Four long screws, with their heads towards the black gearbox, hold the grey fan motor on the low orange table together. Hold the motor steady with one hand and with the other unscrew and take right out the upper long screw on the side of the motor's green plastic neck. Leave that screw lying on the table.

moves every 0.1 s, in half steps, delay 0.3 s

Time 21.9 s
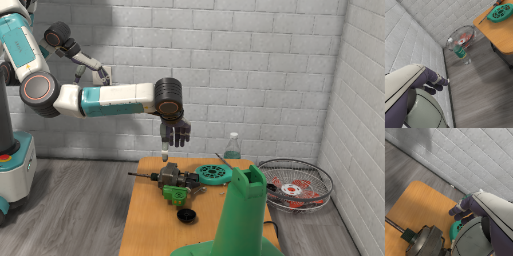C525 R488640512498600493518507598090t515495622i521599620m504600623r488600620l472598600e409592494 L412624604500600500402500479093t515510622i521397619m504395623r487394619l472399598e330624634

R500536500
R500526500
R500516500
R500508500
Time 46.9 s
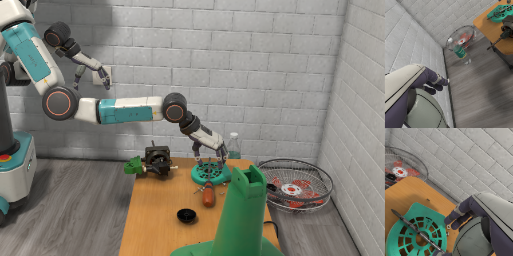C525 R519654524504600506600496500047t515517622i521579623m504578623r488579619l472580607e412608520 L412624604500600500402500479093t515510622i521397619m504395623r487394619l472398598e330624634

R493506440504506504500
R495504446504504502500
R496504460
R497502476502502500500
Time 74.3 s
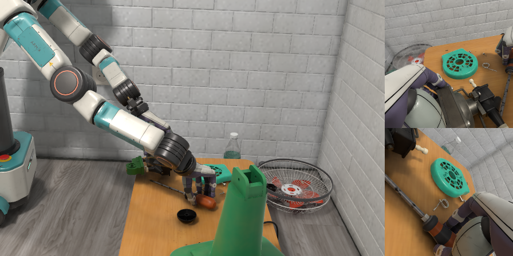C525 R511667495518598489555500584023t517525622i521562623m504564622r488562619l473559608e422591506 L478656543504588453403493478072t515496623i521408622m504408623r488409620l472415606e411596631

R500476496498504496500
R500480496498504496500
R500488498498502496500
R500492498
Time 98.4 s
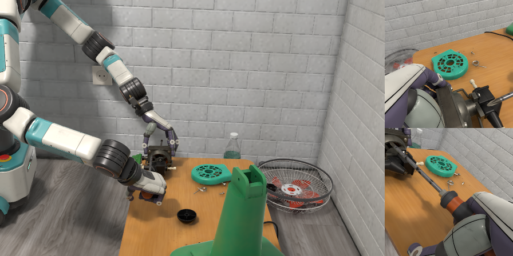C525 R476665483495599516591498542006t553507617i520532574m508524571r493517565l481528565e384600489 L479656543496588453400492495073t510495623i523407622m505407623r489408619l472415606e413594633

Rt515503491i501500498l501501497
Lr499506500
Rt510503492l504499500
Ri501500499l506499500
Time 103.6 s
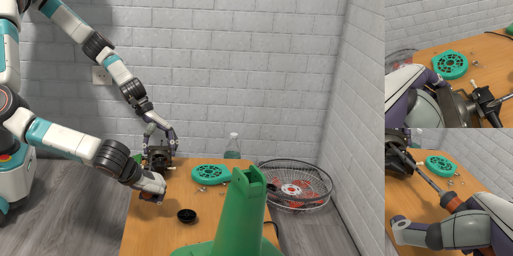C525 R476665483495599516591498542000t586514598i520532574m507524571r493517565l480529564e384600489 L479656543496588453400492495073t510495623i523408622m505407623r489408619l472415606e413594633

hold
hold
hold
hold
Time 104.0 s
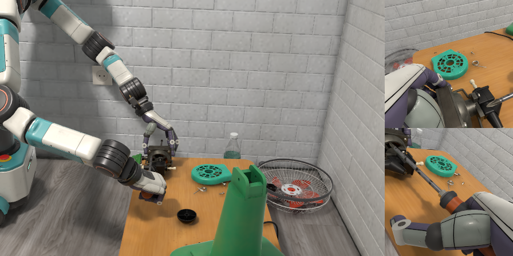C525 R476665483495599516591498542000t586514598i520532574m507524571r493517565l480529564e384600489 L479656543496588453400492495073t510495623i523408622m505407623r489408619l472415606e413594633

hold
hold
Lr499508501
hold
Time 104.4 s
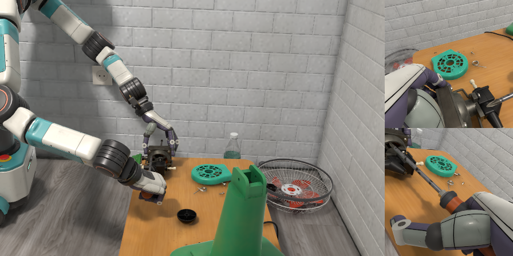C525 R476665483495599516591498542000t586514598i520532574m507524571r493517565l480529564e384600489 L479656543496588453400492495073t510495623i523408622m505407623r489408619l472415606e413594633

hold
hold
hold
hold
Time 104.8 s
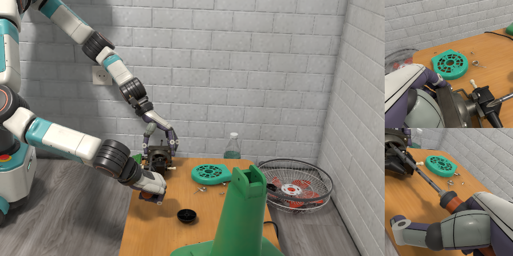C525 R476665483495599516591498542000t586514598i520532574m507524571r493517565l480529564e384600489 L479656543496588453400492495073t510495623i523408622m505407623r489408620l472415606e413594633

hold
hold
hold
hold
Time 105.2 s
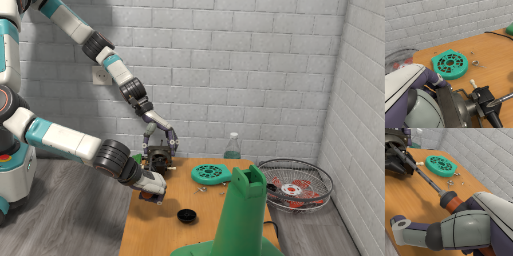C525 R476665483495599516591498542000t586514598i520532574m507524571r493517565l480529564e384600489 L479656543495588453400492495073t510495623i523408622m505407623r489408620l472415606e413594633

hold
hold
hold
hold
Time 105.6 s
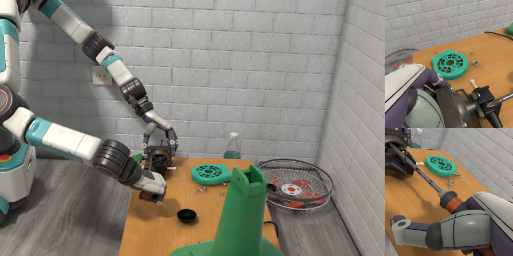C525 R476665483495599516591498542000t586514598i520532574m507524571r493517565l480529564e384600489 L479656543495588453400492495073t510495623i523408622m505407623r489408620l472415606e413594633

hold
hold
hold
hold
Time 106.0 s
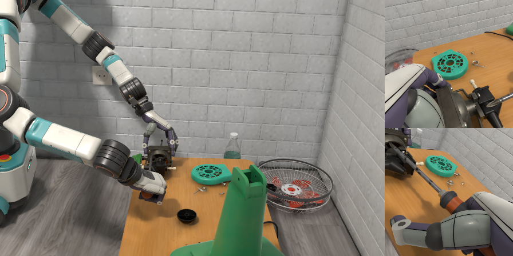C525 R476665483495599516591498542000t586514598i520532574m507524571r493517565l480529564e384600489 L479656543495588453400492495073t510495623i523408622m505407623r489408620l472415606e413594633

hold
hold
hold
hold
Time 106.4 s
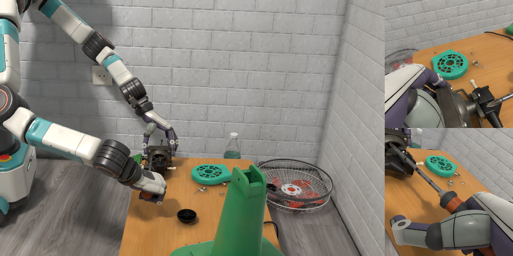C525 R476665483495599516591498542000t586514598i520532574m507524571r493517565l480529564e384600489 L479656543495588453400492495073t510495623i523408622m505407623r489408620l472415606e413594633

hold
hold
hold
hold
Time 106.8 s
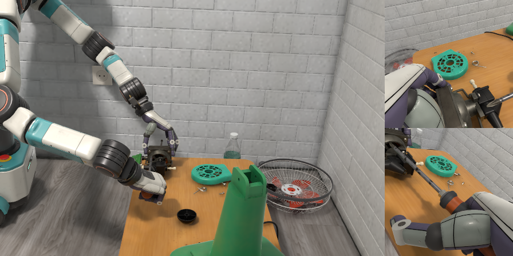C525 R476665483495599516591498542000t586514598i520532574m507524571r493517565l480529564e384600489 L479656543495588453400492495073t510495623i523408622m505407623r489408620l472415606e413594633

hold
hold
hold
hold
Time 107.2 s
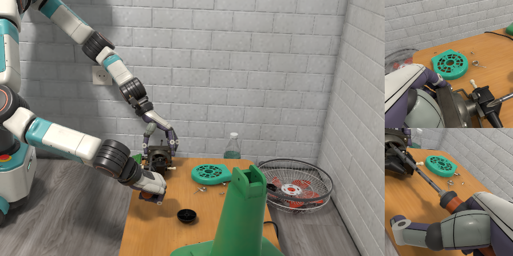C525 R476665483495599516591498542000t586514598i520532574m507524571r493517565l480529564e384600489 L479656543496588453400492495073t510495623i523408622m505407623r489408620l472415606e413594633

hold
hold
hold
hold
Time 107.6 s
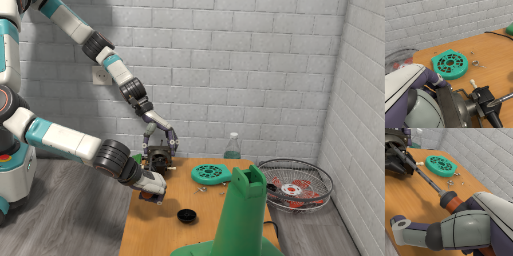C525 R476665483495599516591498542000t586514598i520532574m507524571r493517565l480529564e384600489 L479656543496588453400492495073t510495623i523408622m505407623r489408620l472415606e413594633

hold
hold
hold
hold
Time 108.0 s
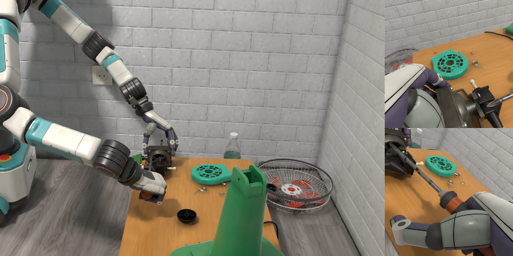C525 R476665483495599516591498542000t586514598i520532574m507524571r493517565l480529564e384600489 L479656543495588453400492495073t510495623i523408622m505407623r489408620l472415606e413594633

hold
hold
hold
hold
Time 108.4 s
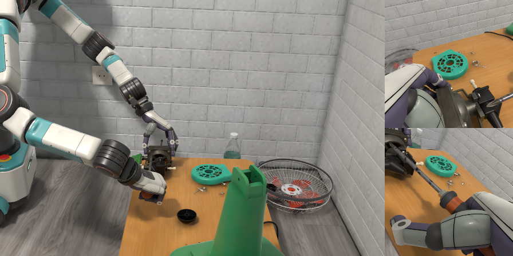C525 R476665483495599516591498542000t586514598i520532574m507524571r493517565l480529564e384600489 L479656543495588453400492495073t510495623i523408622m505407623r489408620l472415606e413594633

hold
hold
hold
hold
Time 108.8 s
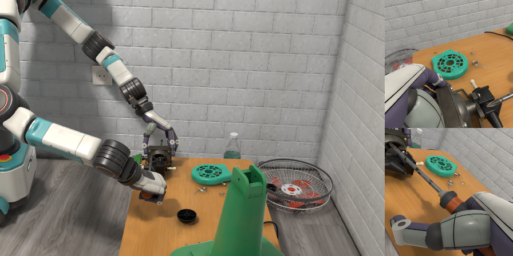C525 R476665483495599516591498542000t586514598i520532574m507524571r493517565l480529564e384600489 L479656543495588453400492495073t510495623i523408622m505407623r489408620l472415606e413594633

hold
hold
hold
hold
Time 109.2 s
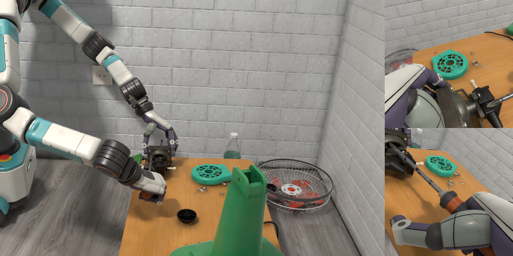C525 R476665483495599516591498542000t586514598i520532574m507524571r493517565l480529564e384600489 L479656543495588453400492495073t510495623i523408622m505407623r489408620l472415606e413594633

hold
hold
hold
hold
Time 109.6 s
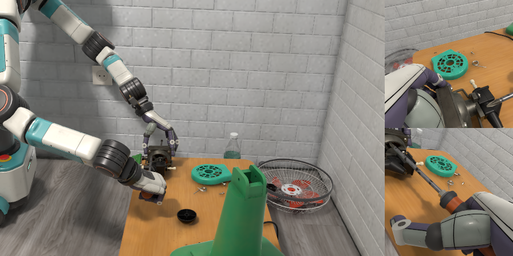C525 R476665483495599516591498542000t586514598i520532574m507524571r493517565l480529564e384600489 L479656543495588453400492495073t510495623i523408622m505407623r489408620l472415606e413594633

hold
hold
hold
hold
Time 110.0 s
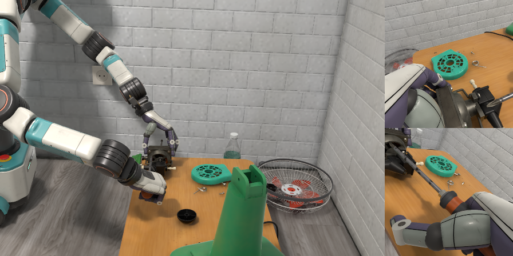C525 R476665483495599516591498542000t586514598i520532574m507524571r493517565l480529564e384600489 L479656543495588453400492495073t510495623i523408622m505407623r489408620l472415606e413594633

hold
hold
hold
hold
